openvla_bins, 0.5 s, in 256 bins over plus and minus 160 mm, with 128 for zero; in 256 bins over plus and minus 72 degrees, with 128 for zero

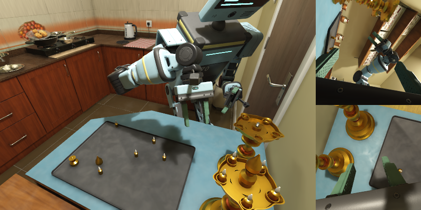R 124 52 518, 13 99 10, -99 14 -8, 53. L 367 -16 830, -56 28 -78, 24 -85 -47, 110. Base. Camera 578, -1 -83 -56

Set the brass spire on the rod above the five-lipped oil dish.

38 154 150 141 136 134 122 128 128 128 128 128 128 255 128 128 128
